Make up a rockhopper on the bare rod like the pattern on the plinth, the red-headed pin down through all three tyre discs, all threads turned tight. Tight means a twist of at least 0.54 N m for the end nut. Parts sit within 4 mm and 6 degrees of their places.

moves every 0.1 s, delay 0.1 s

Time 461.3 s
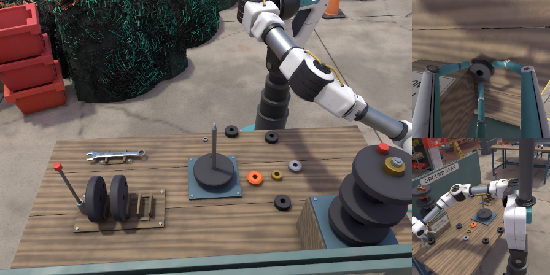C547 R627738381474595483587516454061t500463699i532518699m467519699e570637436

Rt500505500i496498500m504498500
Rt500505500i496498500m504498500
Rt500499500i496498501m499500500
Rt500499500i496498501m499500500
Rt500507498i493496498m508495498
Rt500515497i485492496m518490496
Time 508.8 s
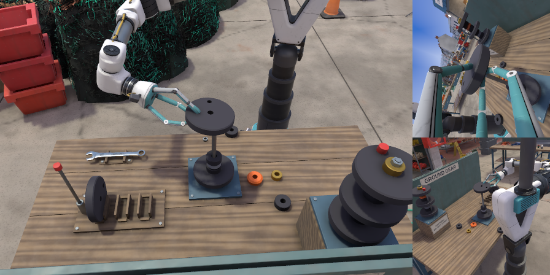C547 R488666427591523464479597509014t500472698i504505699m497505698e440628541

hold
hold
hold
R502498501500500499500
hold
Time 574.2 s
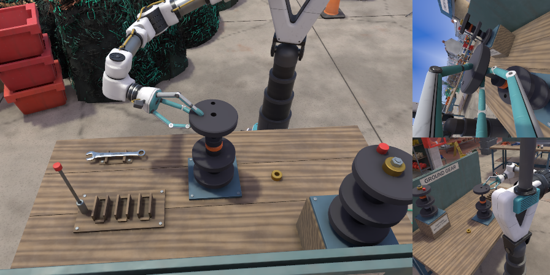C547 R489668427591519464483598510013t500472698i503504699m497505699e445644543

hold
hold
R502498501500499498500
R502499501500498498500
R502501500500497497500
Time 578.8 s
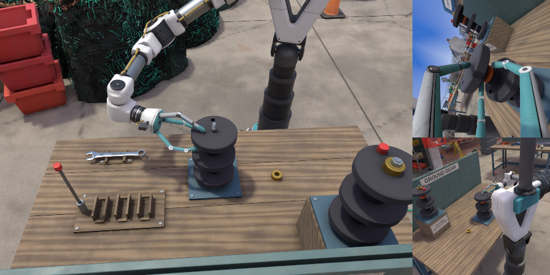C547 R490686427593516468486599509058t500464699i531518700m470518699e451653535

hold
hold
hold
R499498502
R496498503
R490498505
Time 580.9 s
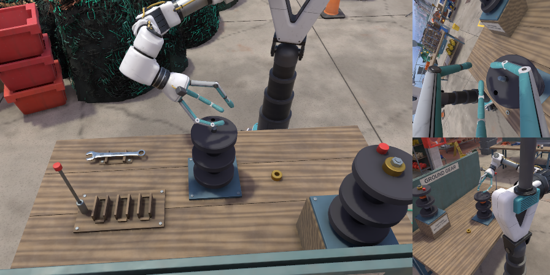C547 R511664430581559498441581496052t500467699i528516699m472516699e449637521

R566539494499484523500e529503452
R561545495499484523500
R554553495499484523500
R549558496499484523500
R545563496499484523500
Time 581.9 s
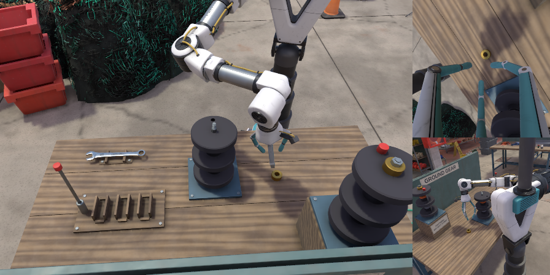C547 R553712427519595524414528458052t500467699i528516699m472516699e485645483

R520533499499492512500
R514522500499495508500
R507511500499497504500
R503504501
hold
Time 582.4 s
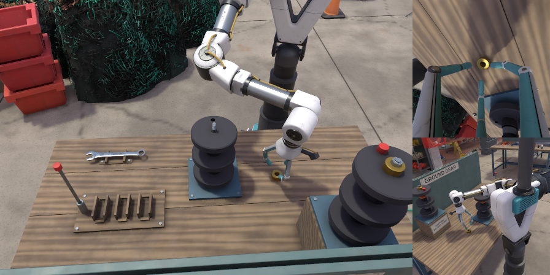C547 R560728426499597524416512447052t500467699i528516699m472516699e500648477

hold
R501499501
hold
R501500501
hold
R500500500
hold
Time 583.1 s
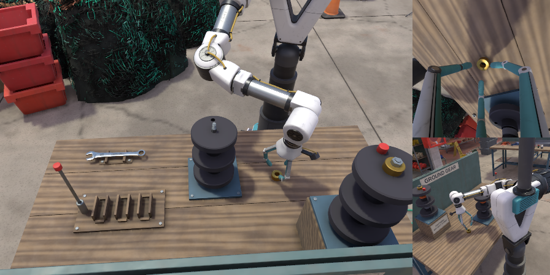C547 R560728426499597524416512447052t500467699i528516699m472516699e500648477

hold
hold
R502503501
R502508502
R502516502
R501521502500500501500
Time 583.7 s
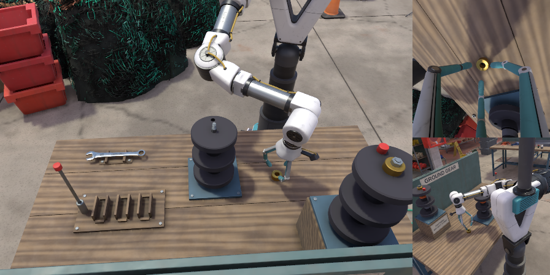C547 R560730426499597524416512447052t500467699i528516699m472516699e500649477

R501523502
R501521502
R501515501
R501509500
hold
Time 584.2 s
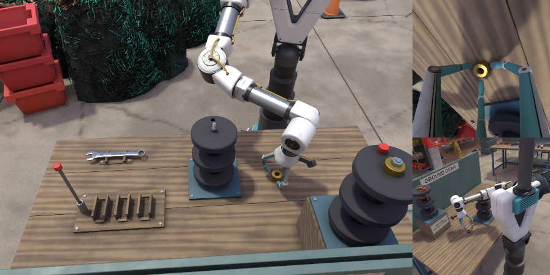C547 R560738426498597524416512447052t500467699i528516699m472516699e503653478

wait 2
R501500501t500502500i499499500m502499500
Rt500504500i497498500m504498500
R501501501t500504500
Rt500504500i497498500m503498500
R501500501t500504500i497498500m503498500
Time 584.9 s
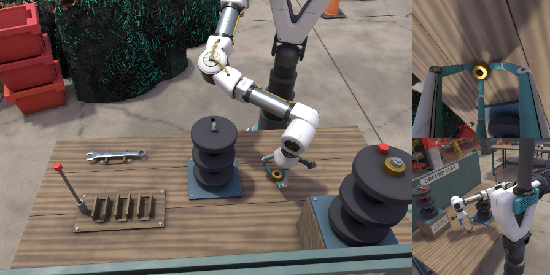C547 R560739426498597524416512447045t500471699i525515699m475514699e503653478

Rt500504501i497498501m503498501
Rt500500501i497498501m503498501
Rt500499500i497498501m504498500
Ri496498500m500500499
Ri496497500
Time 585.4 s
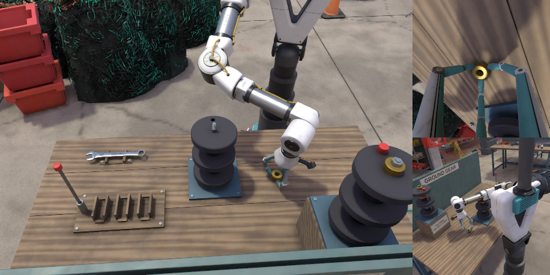C547 R560739426498597524416512447038t500473700i521512700m478513700e503653478

Rt500502500i499499500m502499500
Rt500509498i491495497m511494498
Rt500514496i485491494m518490495
Ri484491494m517490494
hold
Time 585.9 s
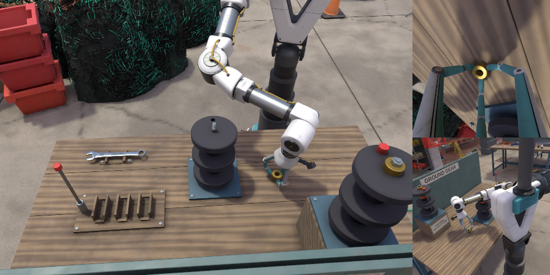C547 R560740426498597524416512447034t500474699i518511699m480512700e503653478

Rt500512497i484491495m517490494
Rt500513497i484490494
R501500501i483490494m518489494
hold
Rt500514496m519489493
Ri482490494
Rt500515496m520489493
R501499500i481489493
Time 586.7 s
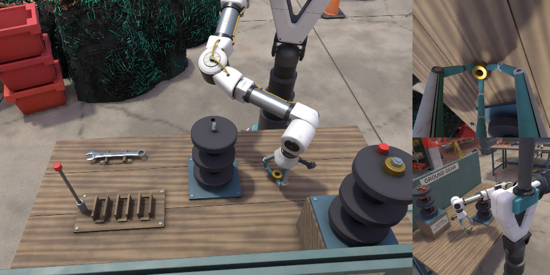C547 R560740426498597524416512447033t500474699i518510699m480512699e503654478

Rm521488493
Rt500516496m522488492
R501496500i480488493m522487492
R500492501500499500500t500517495i479488492
R499484501500496500500m523486491
R497476501500490500500i478487492e493486495
R495465501500482500500e491479493
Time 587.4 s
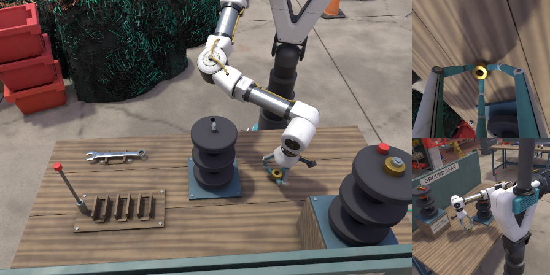C547 R560736426497597524419512443033t500475699i518511699m480512699e502652478

R491457501500474500500e489474492
R487451501500466500500e488471492
R484449502501460500500e486469493
R483449502501456500500e483459492
R483449503501455501500e481452493
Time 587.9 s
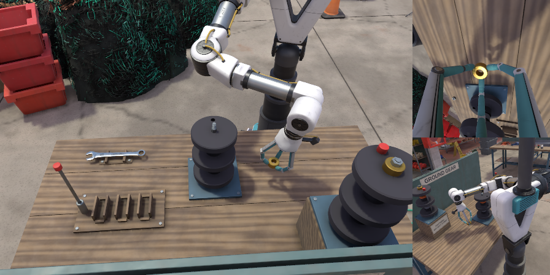C547 R553716427486597520457512411033t500475699i518510699m480512699e496639475

R482448503500455501500e479450496
R482448504500455500500e478446499
R480450504501455500500e476450504
R478451503501455500500e474456509
R475453504501454501500e472467514
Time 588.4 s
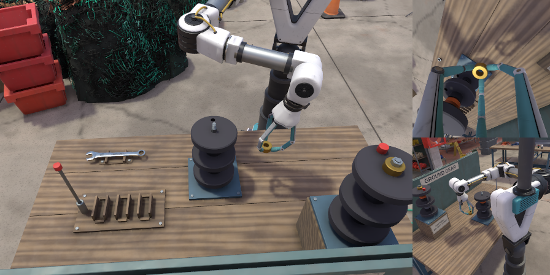C547 R544695427477597506523511403033t500475699i518510699m480512699e485617475

R472454504501454500500e467471520
R469455504501454500500e465474524
R467456504500455500500e461475530
R466457504500454501500
R465459504500454501500
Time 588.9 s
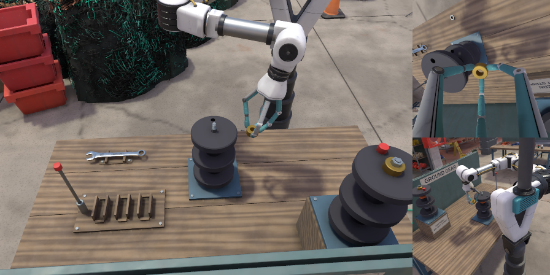C547 R531677427478597491575511435033t500475699i518510699m480512699e473607483

R462464504500454501500i478488492
R460470503501455500500
R457479504501455500500
R456486503500457501500
R459494503500462501500
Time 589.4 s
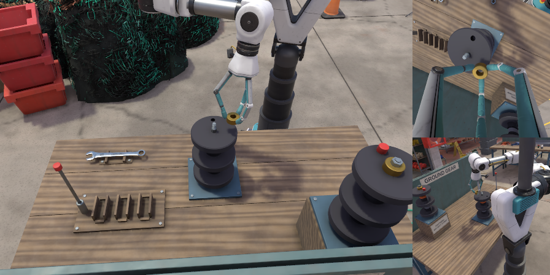C547 R512664428490597479599511503033t500475699i518511699m480512699e453602505

R464498502500468501500
R474500502500476501500
R483500501500484501500
Rm524485490
R498499501500497500500
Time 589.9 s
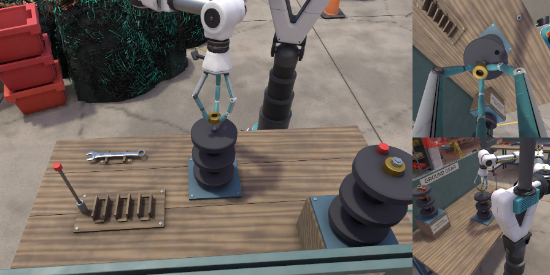C547 R501664428496597476592512536033t500475699i518511699m480512699e447604515

hold
hold
R502498501
hold
hold
R502497501
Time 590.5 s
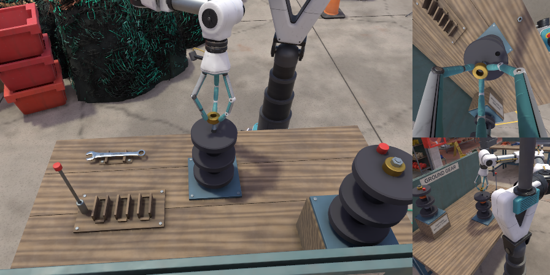C547 R501664428497597476592512537033t500475699i518511699m481512699e447604516

hold
hold
hold
R502500500t501516496i477488491
R503502500
R503506500
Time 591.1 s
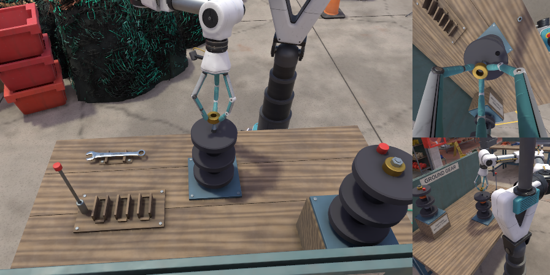C547 R501664428497597476592512537033t500475699i518511699m480512699e447604516

R503509501
R502512501
R502513501
R502514501
R502513501
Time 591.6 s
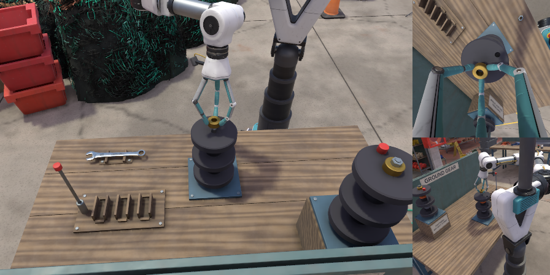C547 R502669428497597476592512537033t500475699i518511699m480512699e447606516

R501513501
R501512501
R501510501
R502506501
hold
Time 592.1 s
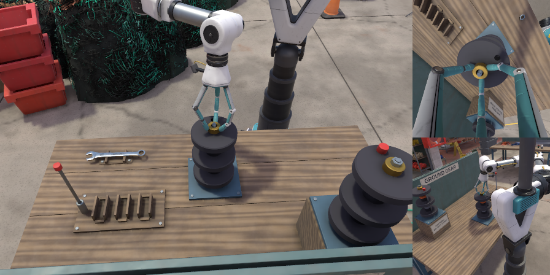C547 R501675428497597476592512537033t500475699i518511699m480512699e447609516

R502500501
hold
hold
Rt501508498i488494496m512492495
Rt500501500i500500501m500500501
R501498501t500499500i501500500m499501500
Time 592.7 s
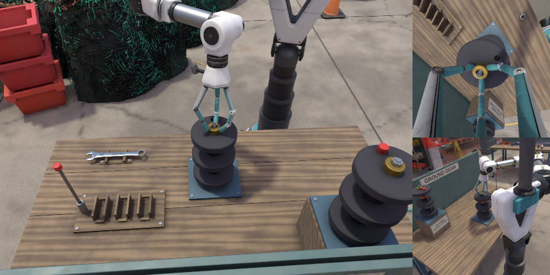C547 R502676428497597476592512537034t500474699i518511699m480512699e447610516

Rt500499500i501501500m499501500
Rt500498499i502501499m499501499
Rt500498500i502501500m498501500
Rt500494500i508504500m494503500
Rt500495501i507504500
Rt500498500
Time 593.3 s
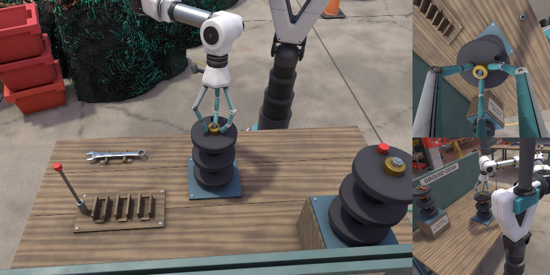C547 R502676428497597476592512537043t500470699i522513699m476515699e447610516

Ri503502500
Rt500501500
Ri503502500
R502498501i503502501
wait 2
R501496501
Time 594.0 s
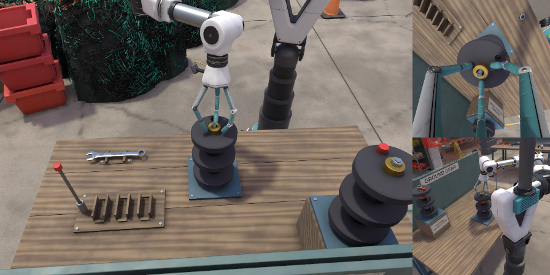C547 R502675428497597476592512537052t500468699i528516699m472517699e447609516

R501492500
R501483500i501500500
R502476500i499499500
R502471501
R502470501
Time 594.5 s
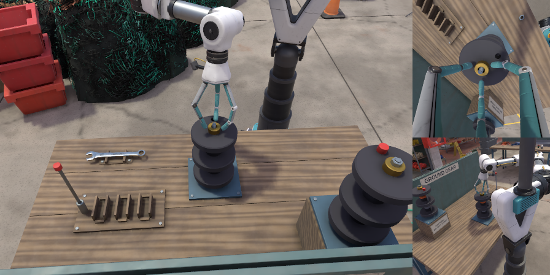C547 R502671428497597476592512537053t500468699i529517700m472517699e447608516

R501475501
R501480500
R501489501
hold
hold
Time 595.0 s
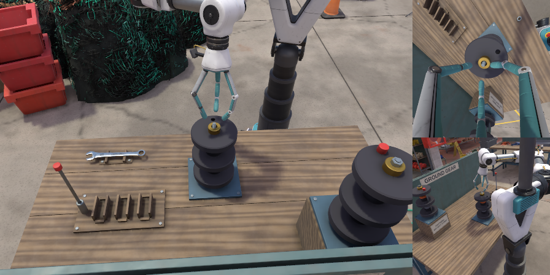C547 R502662428497597476592512537052t500468699i528516700m472517699e447604516

hold
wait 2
B501497499
B503490499
B508479500
R498499501 B512467501
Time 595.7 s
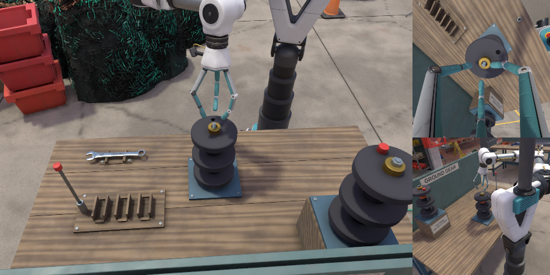C547 R501661428497597476592512537052t500468699i528516700m472517699e446604516

B516456500
B518447500
B521441500
B522438500
B523437500
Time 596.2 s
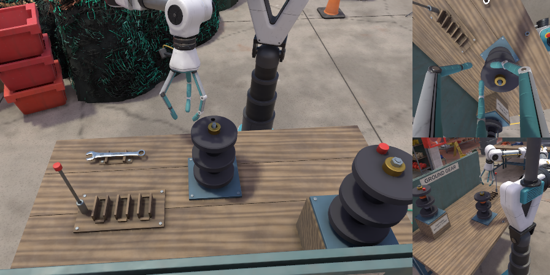C547 R472661427497597476592512537052t500468699i528516700m472517699e414604515

B523437500
B523439500
B521443500
B518449500
B515457500
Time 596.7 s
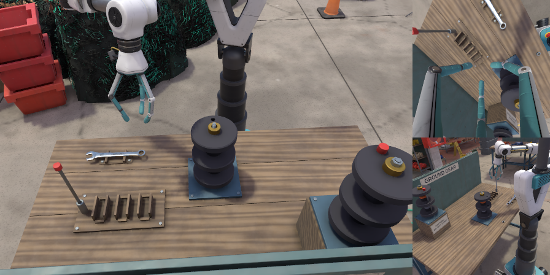C547 R438662425497597476592512537052t500468699i528516700m472517699e382604512

B512467500
B508478500
B504489500
hold
hold
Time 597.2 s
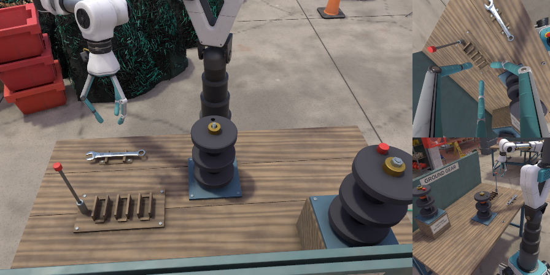C547 R424661424497597476592512537052t500468699i528516700m472517699e371603510

hold
hold
hold
hold
hold
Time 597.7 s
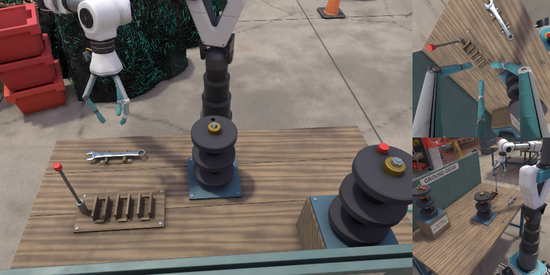C547 R426661424497597476592512537052t500468699i528516700m472517699e371604512

hold
hold
R498498497500498500500
R492498493500495500500t500502500i497498500m502498500
R482499484501490500500t500504500i495497500m504497500
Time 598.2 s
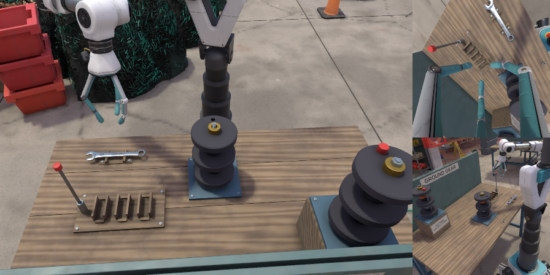C547 R424661423497597476592512538052t500468699i528516700m472517699e371604512

R472500475502485501500t500504500
R460501464502478501500t500501500i498499499m501499500
R451503455502473501500t500505499i493496498m507496499
R444505450502470501500t500502500i499500500m501499500
R443506449502469501500t500505499i493496499m507496499e517500471
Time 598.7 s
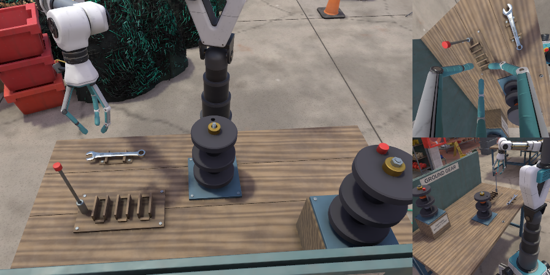C547 R409662410503598480577510563037t500474699i521512698m478513699e373605507

R449505454502471501500t500499501i503502501m498501501
R457503461501476501500
R470502473501482502500
R481501482500488502500
R491499491
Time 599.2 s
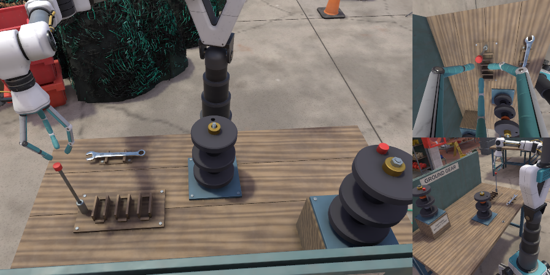C547 R391665393510598485550508586039t500474700i523513699m478513700e381604496

hold
hold
hold
hold
R501503501
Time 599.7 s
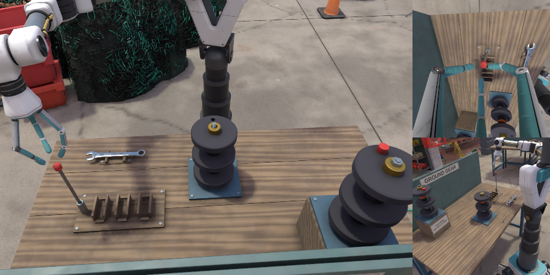C547 R388665390509599486546509589039t500474700i523513699m477513700e383604493

R501508501
R501517501
R501524501
R501526501
R501524502
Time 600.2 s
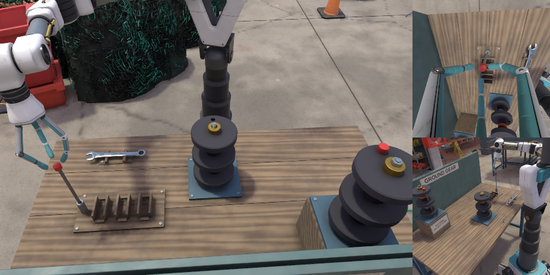C547 R388671391509599486546509589039t500474700i523513699m477513700e382607493

R502516501
R502510501
hold
hold
hold
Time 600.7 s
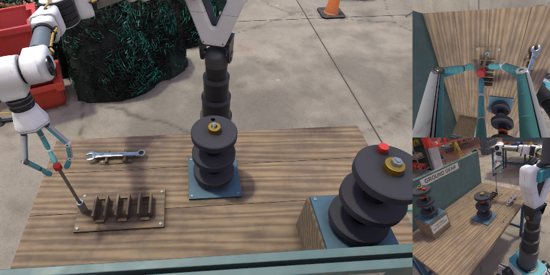C547 R388677390509599486546509589039t500474700i523513699m477513700e382611494

Rt500505500i496498500m505497500
hold
Rt500505500i496498500m505497500
Rt500505500i496497500m505497500
Rt500505500i496497500m505497500
Rt500505500i496498500m505497500
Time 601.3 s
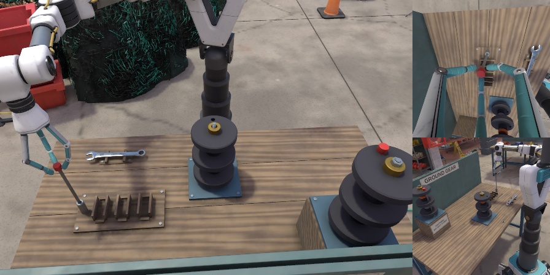C547 R388677390509599486546509589023t500482700i517510699m485509700e382611494

Rt500505500i496498500m505497500
Rt500505500i496498500m505497500
Rt500504499i495497499m506497498
Rt500510495i486492494m515492493
Rt500517493i477487490m523487489
Rt500519492i475486489m524486488
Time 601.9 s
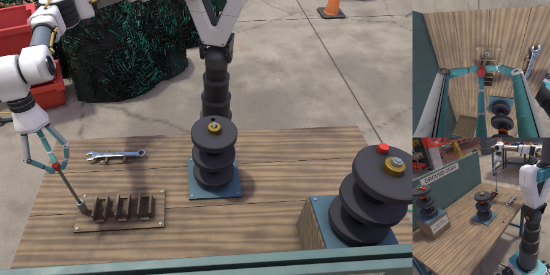C547 R388677390509599486546509589017t500485700i515508700m488507700e382611494

hold
hold
R501495501t500517494
R501491501
R502483501e500490501
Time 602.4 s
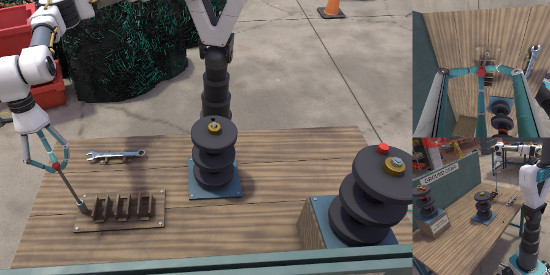C547 R388677390509599486546508589016t500487698i514508699m489507699e382610494

R502475502e500487500
R504464503
R508457504
R518453508500502500500
R529455513500503500500
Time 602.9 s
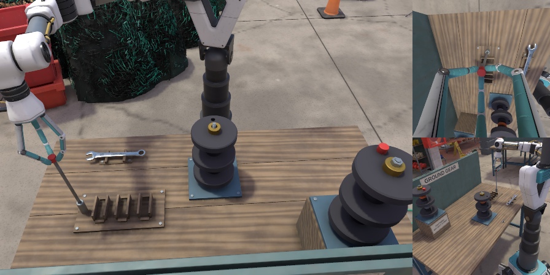C547 R389665391509599485546509588016t500487698i514508699m489507699e382604494

R541458519500505500500
R551463524500506500500e494485510
R560466528500508500500e494485511
R565467529500508500500e497483508
R567466530500509500500e501484502
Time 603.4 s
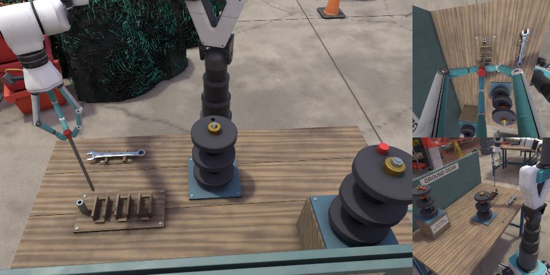C547 R408649400507598484553510584015t500487698i514508699m489507699e379597498

R566465530501509500500e505482498
R565463529501509500500
R564461529501508500500
R564460529501508499500
R563459529500508499500
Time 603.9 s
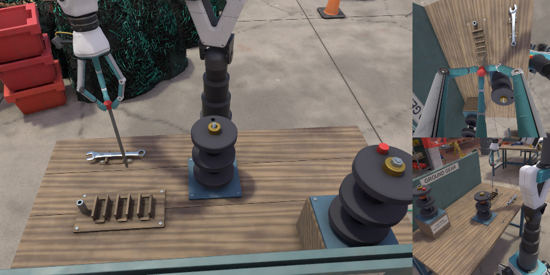C547 R433635411505599483563510577015t500487698i514508699m489507699e382589497

R562460528500509500500e520471488
R563461528500509500500e524468487
R564465529501509500500e527467487
R566469530501508500500e530469486
R567475530501508500500e533471485
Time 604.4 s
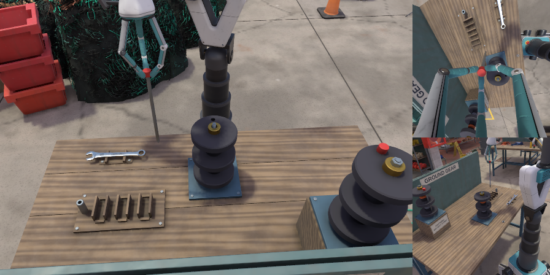C547 R460619423503598483573510568015t500487698i514508699m489507699e392576491

R568480530500508500500e535473485
R566488530500508500500t500516495i475486489m524487489e536475486
R562493528500507500500e535478488
R552498524500506500500
R542501519500505499500
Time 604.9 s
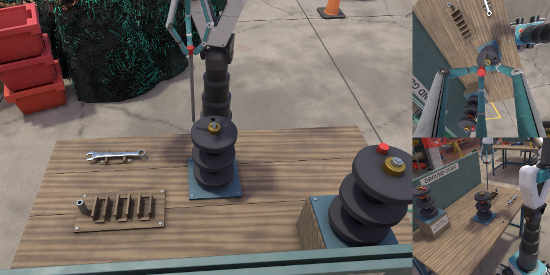C547 R488611436500599483580511559015t500486699i514508699m489507699e408564484

R528503513
R516504508501502499500
R507502504
hold
R502499501
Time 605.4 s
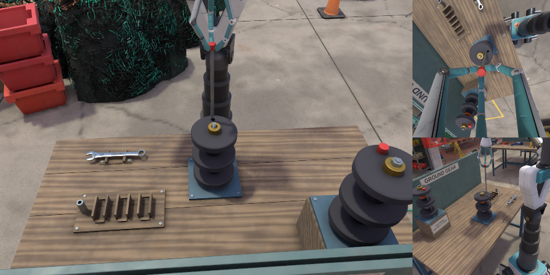C547 R500613441499599483583510555015t500486699i514508699m489507699e416561482

hold
R502499501
hold
hold
hold
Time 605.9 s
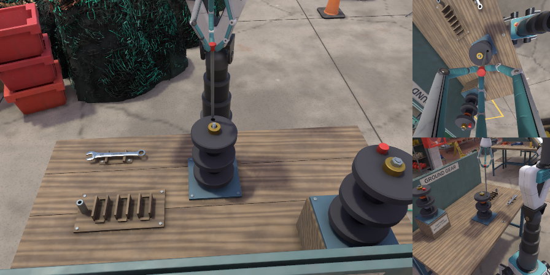C547 R500613441500599484583509555015t500486699i514508699m489507699e416561482

hold
hold
R502500500
R502500499501500501500
R503502498502500501500
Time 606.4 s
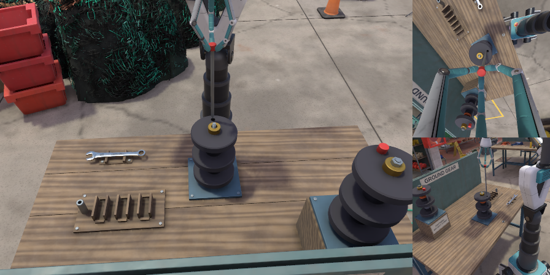C547 R500613441500599484583509555015t500486699i514508699m489507699e416561481

R503502497503500501500
R503503497
R502503498502500500500
R502504499
R502504500
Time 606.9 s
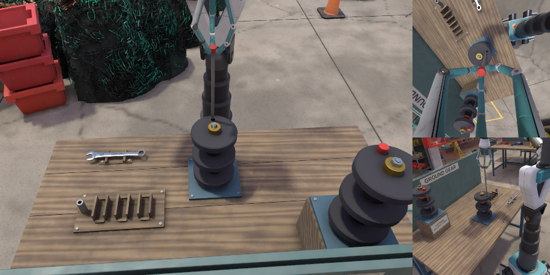C547 R500615440499599487583508555015t500486699i514508699m489507699e417562480

R502504501
R502504501i474486488m524488489
R501504501
R501504501
R501503501
